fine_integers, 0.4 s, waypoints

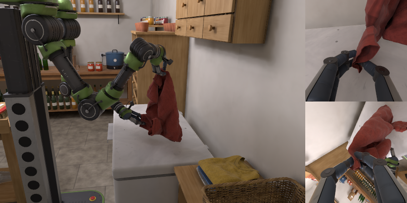R 598 -180 1275, 33 59 -74, -63 -44 -63, 0, tips 0 -8 145, 12 4 147, -12 5 147. L 512 -53 947, 86 -10 -51, -17 -98 -9, 0, tips 0 6 146, 12 -6 147, -12 -5 148. Base. Camera 392 -1234 1484, 14 94 -32, 99 -14 1
59781,-17982,127509,-21901,9949,-784,0,0,-837,14542,1152,356,14728,-1151,454,14659,51239,-5336,94730,27015,-3077,15575,0,0,587,14612,1151,-620,14728,-1151,-464,14765,0,0,0

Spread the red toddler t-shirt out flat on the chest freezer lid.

60980,-21679,126104,-21939,10389,-666,0,0,1994,12759,1151,-2066,13295,-1152,-1713,13431,48129,-4258,96581,27328,-1100,14184,10,0,-2405,12675,1151,1660,13448,-1152,1972,13437,2,57,4
